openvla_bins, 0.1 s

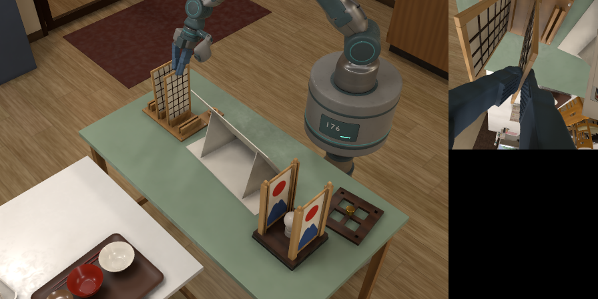R -170 -290 1975, -33 83 45, 68 54 -50, 4. Base. Camera 1467, -1 -70 -71

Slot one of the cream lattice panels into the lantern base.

128 121 115 129 124 127 0 128 128 128
